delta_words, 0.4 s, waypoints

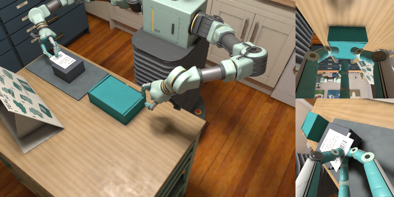R -485 946 1077, 44 54 -72, -47 82 33, 0, tips 0 -12 146, 7 3 146, -3 0 145. L -7 876 728, -47 82 34, -17 29 -94, 30, tips 0 23 146, 20 -11 146, -20 -11 147. Base. Camera 1031, -1 77 64, 100 1 0

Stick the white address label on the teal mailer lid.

R left 17 up 21 away 11 tipaway 0 open 1t500511494i484492489m515493489 L right 0 open 1t500501500i500499501m500500500 B500500500
